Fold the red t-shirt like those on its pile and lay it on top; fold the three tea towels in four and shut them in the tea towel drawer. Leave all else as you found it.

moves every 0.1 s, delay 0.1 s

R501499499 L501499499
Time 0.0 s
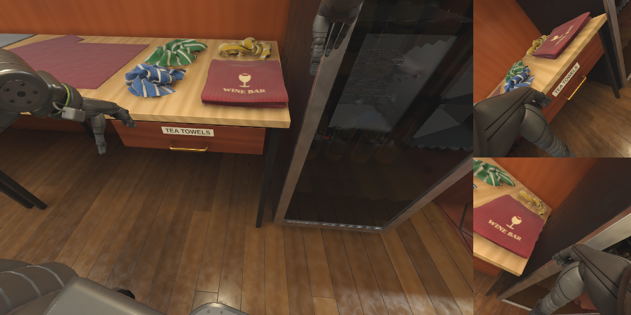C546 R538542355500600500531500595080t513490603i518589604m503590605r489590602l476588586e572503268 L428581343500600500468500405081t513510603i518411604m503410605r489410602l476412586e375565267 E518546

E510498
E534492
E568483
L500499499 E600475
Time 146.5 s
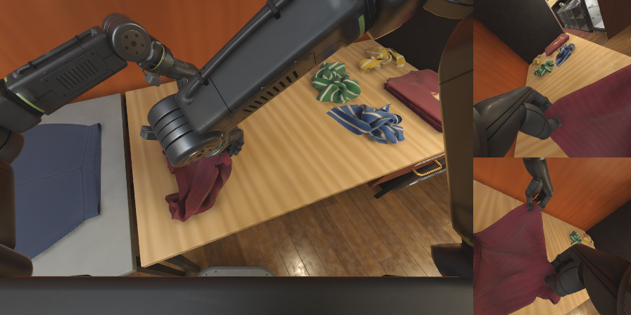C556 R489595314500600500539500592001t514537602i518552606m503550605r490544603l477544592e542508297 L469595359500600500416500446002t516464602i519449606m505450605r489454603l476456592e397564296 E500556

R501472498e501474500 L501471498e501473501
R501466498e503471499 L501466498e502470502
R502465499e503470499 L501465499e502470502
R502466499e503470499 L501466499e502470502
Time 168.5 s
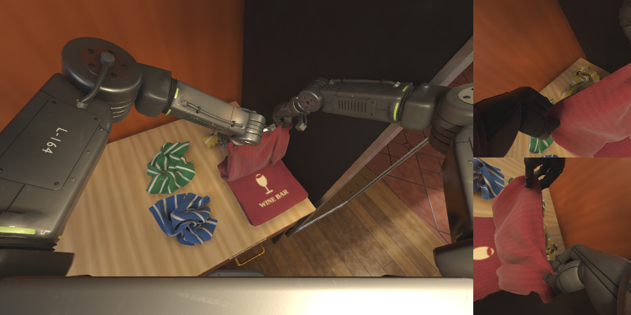C556 R541639373527595513417517553000t517538602i518553607m504548606r490542603l477543592e591561303 L496639352500600500552500415002t514464602i519449606m505450606r489454603l476456592e449552314 E500556

R514521479 L513520478
R515522478501501499500 L513521478
R515523478 L514521478
R514523478 L514522478e506525498
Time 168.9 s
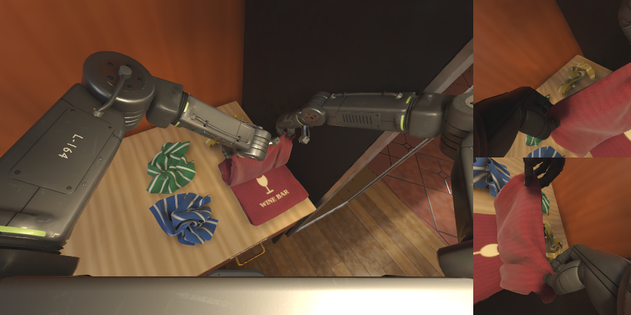C556 R545645367529595514417517554000t517538602i518553607m504548606r490542603l477543592e595562301 L500645346500600501552500415002t514464602i519449606m505450606r489454603l476456592e454557314 E500556

R512523479500500498500 L512522479e503529497
R510521479 L510521478e503531496
R508520478501501498500 L508521477e507526495
R508520477 L508521477e511520495
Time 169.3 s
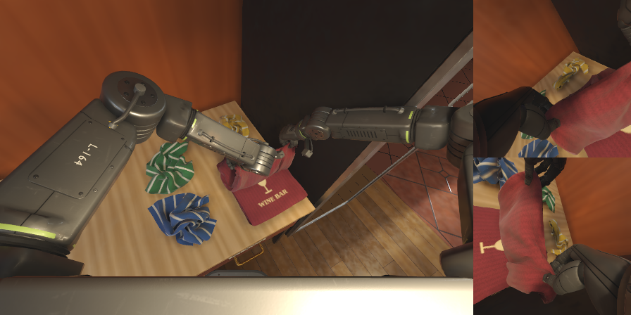C556 R548652361530594514418518554000t517538602i518553607m504548606r490542603l477543592e596564297 L502652339499600500552501415002t514464602i519449606m505450606r489454603l476456592e453565313 E500556

R509520478501501499500 L509520477e514516495
R510520480 L510519479e514514495
R509517483501501499500 L508517482e512513495
R507514485 L506514485e510511495
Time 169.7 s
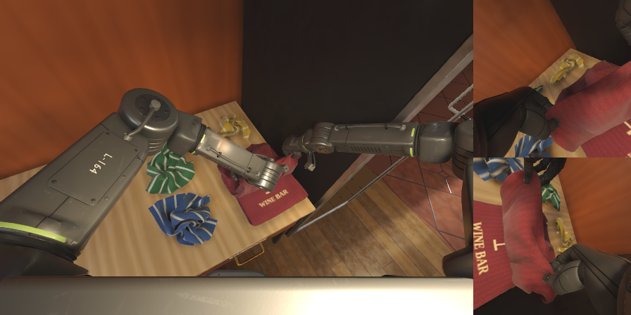C556 R551659354531594515418518555000t517538602i518553607m504548606r490542603l477543592e600569294 L506659333500600501552501415002t514464602i519449606m505450606r489454603l476456592e458571311 E500556

R503510488 L503510489e507508496
R502506492500500499500 L501507492e505506497
R501504495 Le503502499
L500501497
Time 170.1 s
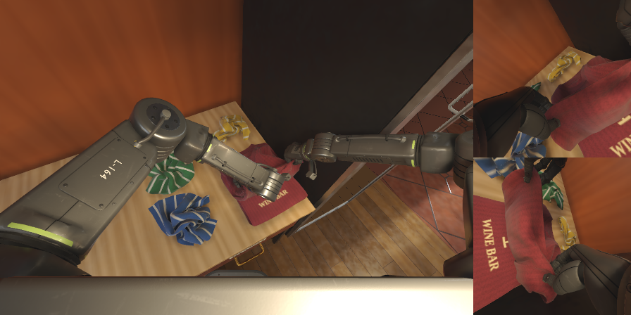C556 R553664350531594515419518555000t517538602i518553607m504548606r490542603l477543592e602572292 L508664329500600500552501415002t514464602i519449606m505450606r489454603l476456592e460574310 E500556

hold
hold
hold
hold
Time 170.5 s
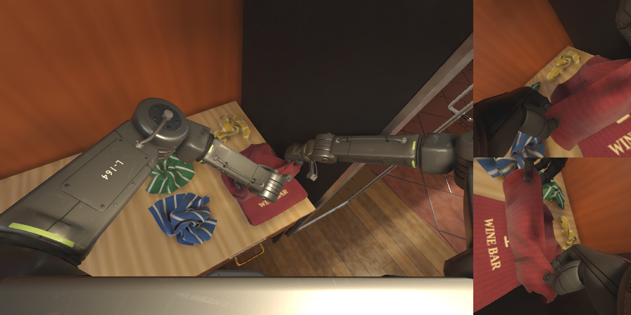C556 R553664350532594515419519555000t517538602i518553607m504548606r490542603l477543592e602572292 L508664328500600500552501415002t514464602i519449606m505450606r489454603l476456592e461574310 E500556

hold
R499499499
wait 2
R499500498 L499500497
R500501497 L500501496
R501503495500501500500 L501504494
R503505493501502500500 L502506492
R504508490 L504510489
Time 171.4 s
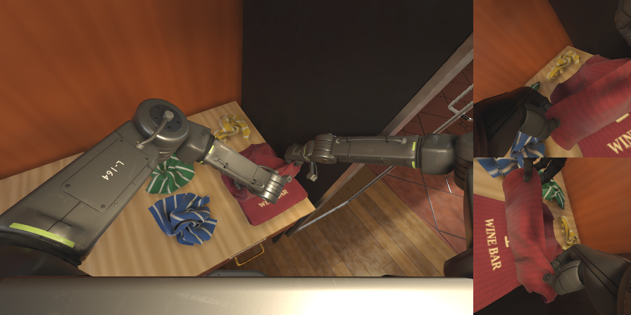C556 R554664350532594515419518555000t517538602i518553607m504548606r490542603l477543592e602572291 L509664328500600500552501415002t514464602i519449606m505450606r489454603l476456592e462575310 E500556

R505511488501502500500 L505513486
R507514486501503500500 L506516484e511512493
R507516484501503500500 L507517483e512512492
R508517483501503500500 L508518482499499499500e513514491
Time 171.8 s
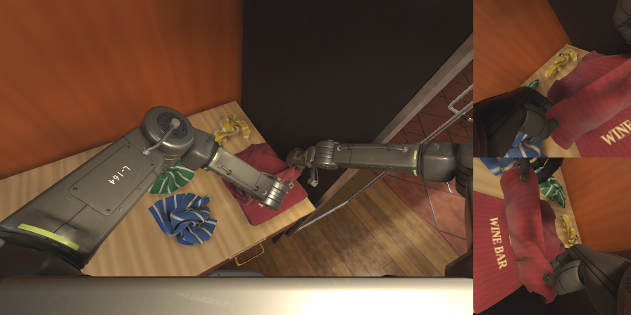C556 R555668347532594515420518558000t517538602i518553607m504548606r490542603l477543592e604575289 L510668324500600500552501415002t514464602i519449606m505450606r489454603l476456592e464578308 E500556

R508518483502503500500 L509518482e513515490
R508518483502504500500 L508519481
R508519483 L508519482
R509519483501503500500 L508519482
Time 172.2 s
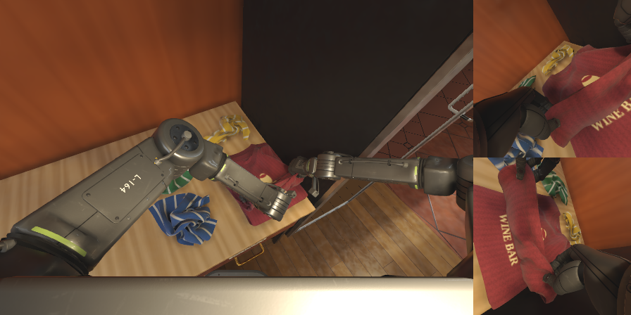C556 R558674342532594515422517561000t517538602i518553607m504548606r490542603l477543592e606580285 L513675319500600500553500415002t514464602i519449606m505450606r489454603l476456592e468583305 E500556

R509519483 L508519482
R509520482501502500500 L508519482
R509520482 L508519482r501508496
R509521482 L508519483
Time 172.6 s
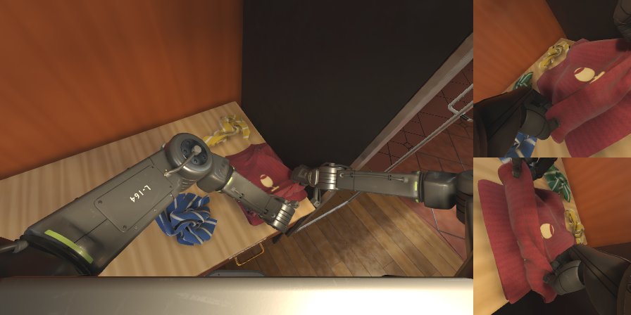C556 R561680337532593515424516563000t517538602i518553607m504548606r490542603l477543592e607585280 L516681314500600500553500415002t514464602i519449606m505450606r489454603l476456592e472589301 E500556

R509520483 L508519484
R509518484 L507517485
R507515486 L506514487r502507497
R505512489 L504510490
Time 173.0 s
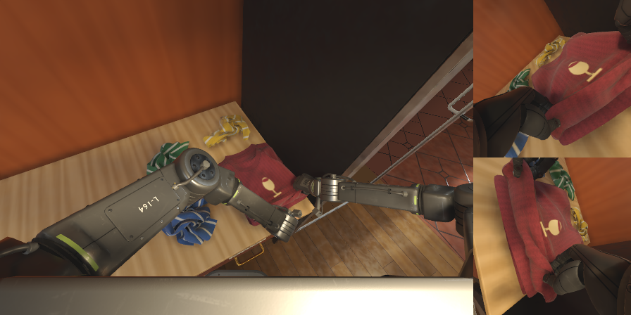C556 R564687331532593516424515563000t517538602i518553607m504548606r490542603l477543592e608589276 L519687309500600500553499415002t514464602i519449606m505450606r489455602l476456592e475594297 E500556

R504508492 L502507493e501510492
R502505496 L501504496
hold
hold
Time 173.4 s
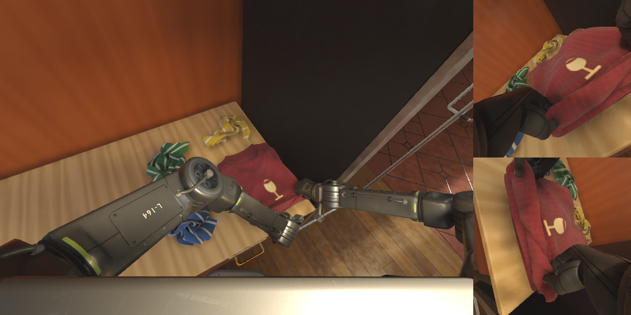C556 R565690329532593516424515563000t517538602i518553607m504548605r490542603l477543592e608591274 L520690307500600500553500415002t514464602i519449606m505450606r490455603l476456592e476598294 E500556

hold
hold
hold
hold
hold
R500499499
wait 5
L498499499
R499498500 L498498500
R498497501 L497497501
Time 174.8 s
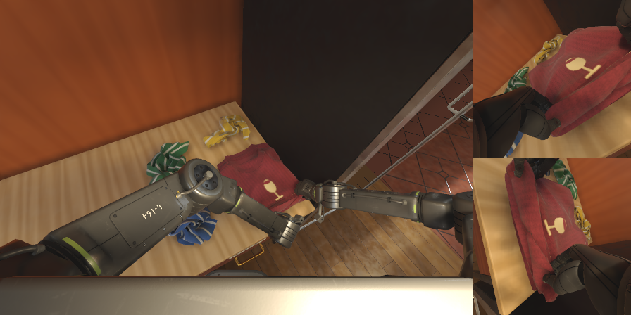C556 R565690329532593516424515563000t517538602i518553607m504548605r490542603l477543592e608591274 L520690307500600500553500415002t514464602i519449606m505450606r490455603l476456592e476598294 E500556

R497495503 L496495503
R496493505 L495493505
R495491506 L494491507
R493488508500500499500 L493489508e496488511
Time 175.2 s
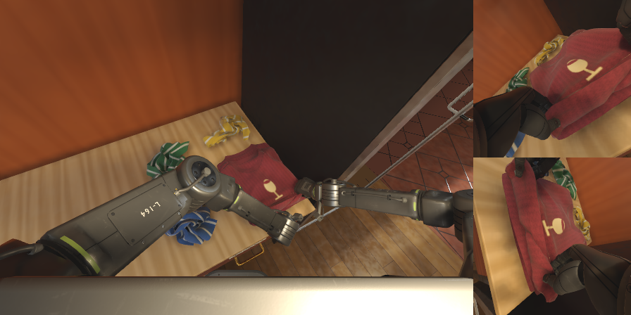C556 R564689330532593516424515563000t517538602i518553607m504548606r490542603l477543592e608590275 L519689308500600500553500415002t514464602i519449606m505450606r490455602l476456592e475597295 E500556

R492486510 L492486510
R491484512 L491484512
R490483513500500499500 L489482514
R489481515 L488480516r501506497
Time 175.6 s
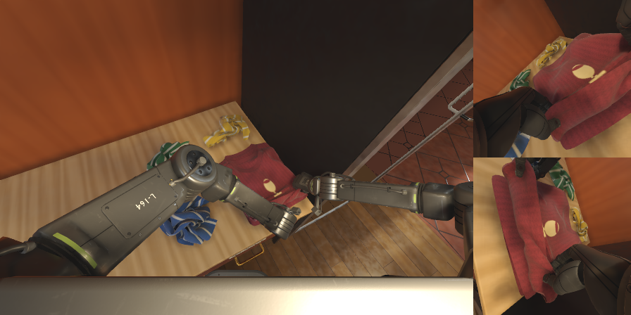C556 R562684333533593516424516563000t517538602i518553607m504548606r490542603l477543592e607588277 L517684311501600500553499415002t514464602i519449606m505450606r490455602l476456592e473593299 E500556

R488478517501500499500e494487516 L487478517e489479515
R487476519501500498500 L487476519
R486475520 L486475521501500501500
R486474521 L485474522
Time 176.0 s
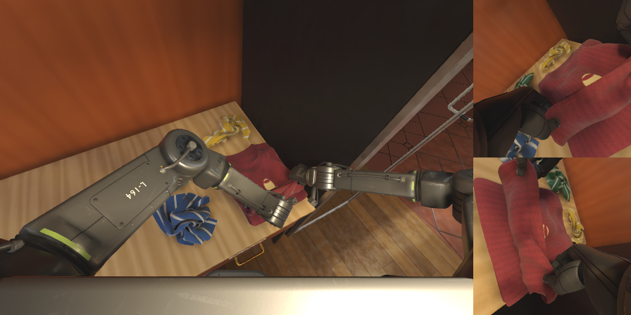C556 R559678339534593516424516563000t517538602i518553607m504548606r490542603l477543592e606585281 L514678317500600500553499415002t514464602i519449606m505450606r490455602l476456592e469587303 E500556

R486473521501500499500 L485473522
R486473522501500499500 L485472522500500500500
R486473522 L485472523
R486473522500500498500 L486472523
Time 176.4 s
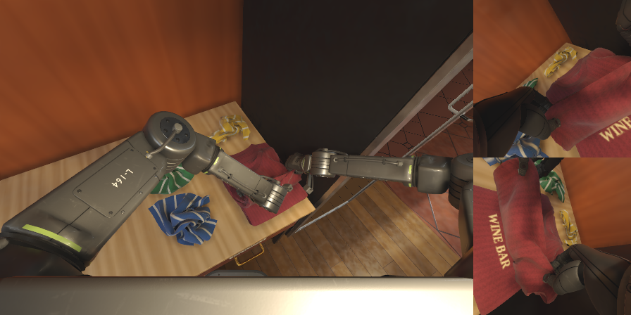C556 R555670346534592517424517563000t517538602i518553607m504548606r490542603l477543592e604580286 L509669325500600500553500415002t514464602i519449606m505450606r490455602l476456592e464580308 E500556

R486473522 L486473523
R486473523 L486473524
R486472523 L486473523
R487472524 L486473523
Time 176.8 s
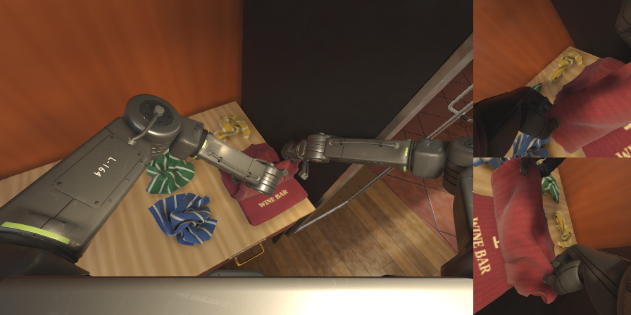C556 R550662354536592517425518563000t517538602i518553607m504548606r490542603l477543592e601576291 L505661332500600500553500415002t514464602i519449606m505450606r490455602l476456592e458573311 E500556

R487472524501500500500 L486472524
R487473524e486484516 L486472524e486477505
R486472524 L486473524
R486472524 L486473524
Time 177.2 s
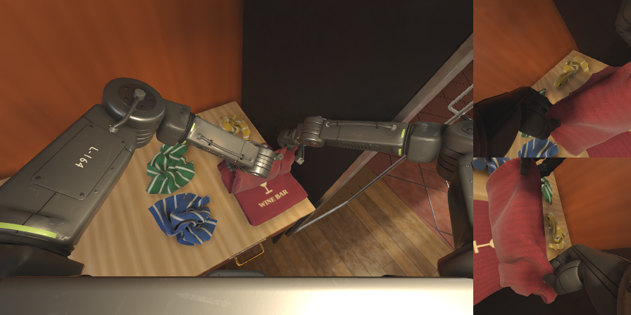C556 R546653362536592517424518563000t517538602i518553607m504548606r490542603l477543592e597571296 L501652340500600500553500415002t514464602i519449606m505450606r490455602l476456592e453566313 E500556

R486472524 L486472524
R487472524 L486472523
R486472524 L486472523
R486472524 L486473524
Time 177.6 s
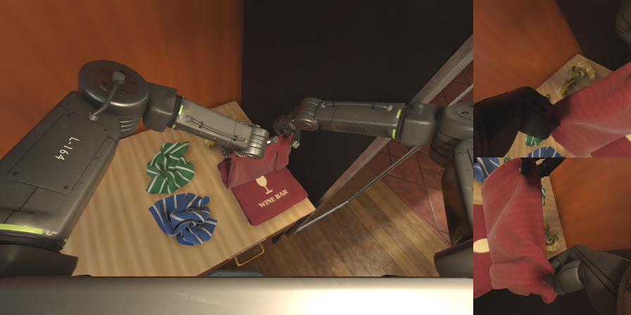C556 R543644370536592517424517563000t517538602i518553607m504548606r490542603l477543592e593566300 L497644348500600500553500415002t514464602i519449606m505450606r490455602l476456592e448560314 E500556

R486472524 L486473524
R487472524 L486472524e491483500
R487472523 L486472523e490481499
R487471523 L487472523
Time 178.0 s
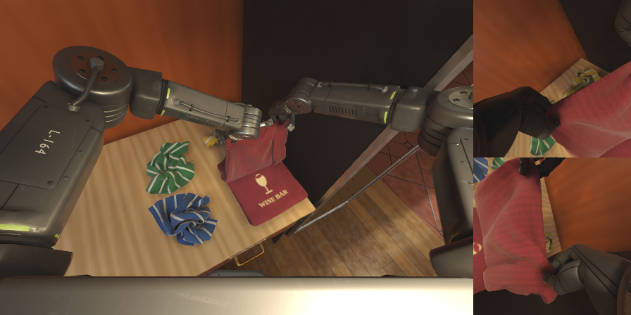C556 R538636378536592517424518563000t517538602i518553607m504548606r490542603l477543592e588563304 L493635356500600500553500415002t514464602i519449606m505450606r490455602l476456592e444554314 E500556

R487471523 L487472523
R488471523 L487472523
R488471523 L487471522
R488471522 L487471522
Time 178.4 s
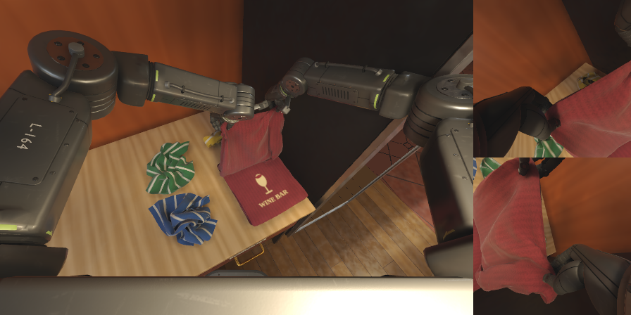C556 R535627386536592517424518563000t517538602i518553607m504548606r490542603l477543592e581560307 L490627364500600500553500415002t514464602i519449606m505450606r490455602l476456592e441549313 E500556

R488471522 L488472522
R489472521 L489472521
R490474519 L489474520
R491476518 L490476517e500491499
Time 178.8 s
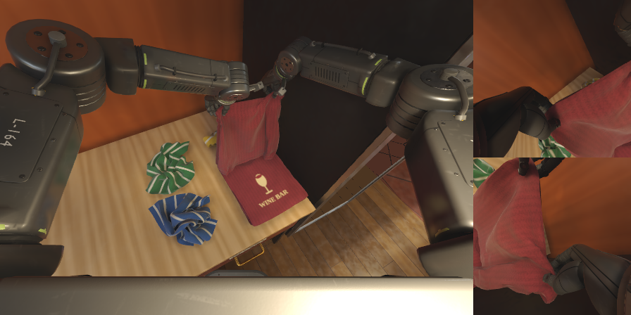C556 R531618393536592517424518563000t517538602i518553607m504548606r490542603l477543592e574558310 L486618371500600499553500415002t514464602i519449606m505450606r490455602l476456592e439546313 E500556

R491477516 L491477516501500500500
R493479514 L492479514
R494482512 L493482512
R495484510 L494484511
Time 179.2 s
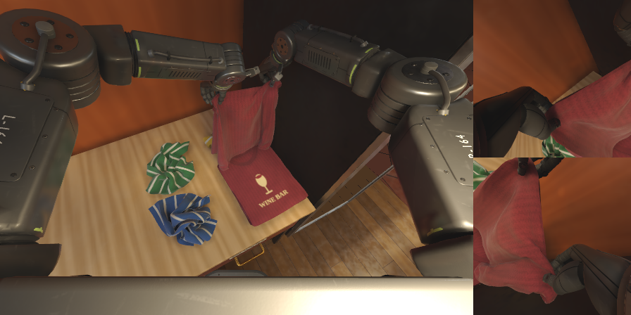C556 R529611399536592517424518563000t517538602i518553607m504548606r490542603l477543592e566557312 L484611377500600500553500415002t514464602i519449606m505450606r490455602l476456592e438543312 E500556

R495486508 L495486509
R496488506 L496488507
R497491504 L497491504
R498493502 L498493503
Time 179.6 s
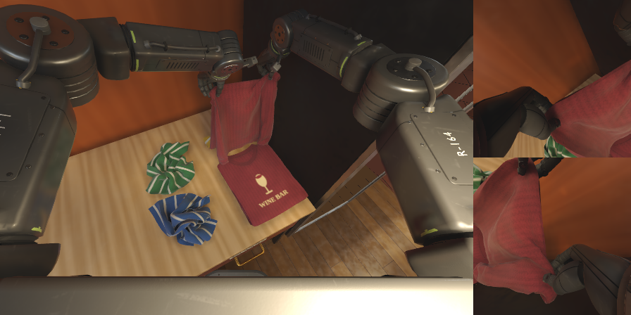C556 R527607402536592517424517563000t517538602i518553607m504548606r490542603l477543592e560556313 L482607380500600500553500415002t514464602i519449606m505450606r490455602l476456592e438542312 E500556

R499495500 L498495501
hold
R500498498 L499498499
hold
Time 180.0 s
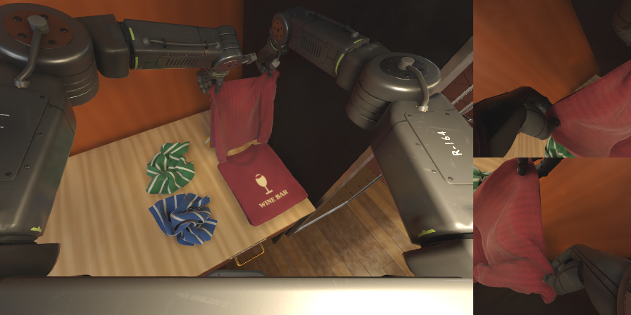C556 R526606403536592517424517563000t517538602i518553607m504548606r490542603l477543592e557556313 L482606381500600500553500415002t514464602i519449606m505450606r490455602l476456592e438541312 E500556

hold
hold
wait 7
R500499498 L499499499
R499499499501501500500 L498499500501500501500
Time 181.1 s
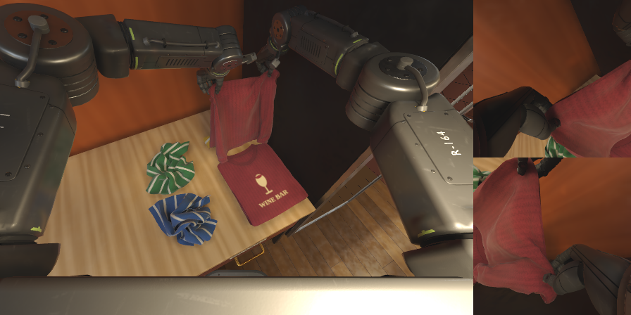C556 R527606403536592517424517563000t517538602i518553607m504548606r490542603l477543592e557556313 L482606381500600500553500415002t514464602i519449606m505450606r490455602l476456592e438542312 E500556

R499499500502500501500 L498499501
R498499501503500501500 L497499502502500501500
R498499502503500501500 L497499503503500501500
R497499503504500501500 L496499505504500502500
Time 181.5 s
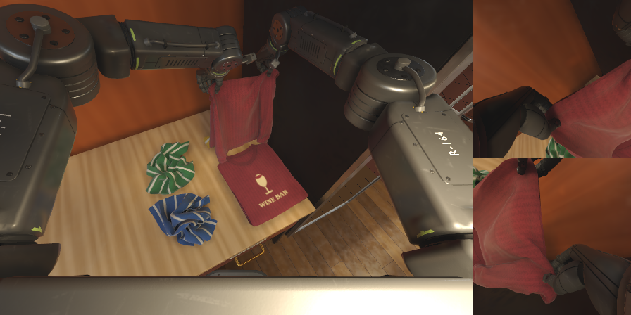C556 R526606404535592519424516564000t517538602i518553607m504548606r490542603l477543592e556556313 L481606382499600501552502415002t514464602i519449606m505450606r490455602l476456592e439542312 E500556

R497499504504500502500 L496499506505500502500
R496499505505500502500 L495499507505500503500
R496499505506501503500 L495499507506500503500
R496499506507501503500 L495499508506500503500
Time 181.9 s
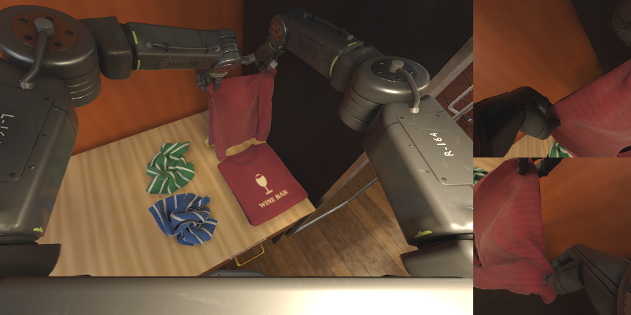C556 R525606407533592523424511564000t517538602i518553607m504548606r490542603l477543592e555557313 L480606385496600506552507415002t514464602i519449606m505450606r490455602l476456592e439542312 E500556

R495499506507500503500 L495499508507500503500
R495500507508500504500 L495499509508500503500
R495500507508500504500 L495500509508500504500
R495500507509500504500 L494500509509499504500e508503501
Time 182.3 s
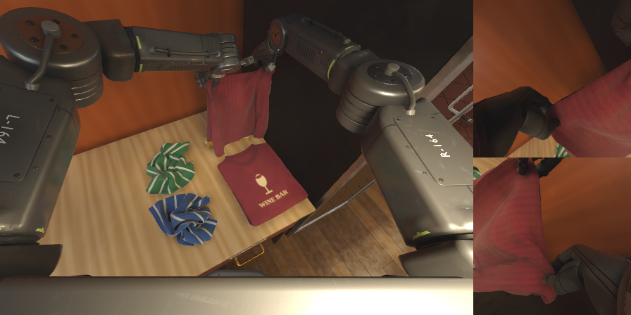C556 R523606410530591530424503565000t517538602i518553607m504548606r490542603l477543592e554558313 L478606388493599514552515416001t514464602i519449606m505450606r490455602l476456592e440543312 E500556

R495500506509500504500 L495500508509500504500e508502501
R496500505510500504500 L495500507509500504500
R497501504509500504500 L496500506509500504500
R497501504509500504500 L496501505509500504500
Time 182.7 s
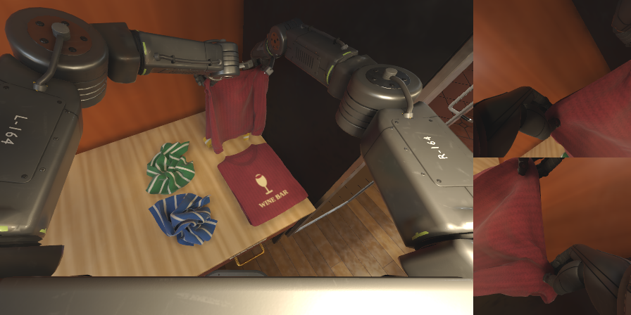C556 R521607414526589539424494565000t517538602i518553607m504548606r490542603l477543592e554560313 L477606392489597523551526418001t514464602i519449606m505450606r490455602l476456592e441543312 E500556

R497501503509500504500 L497501504509500504500
R497501502510500504500e506503499 L497502503509500504500
R498501501510500504500 L498502502509500504500
R499501499509501504500 L498502501509500504500
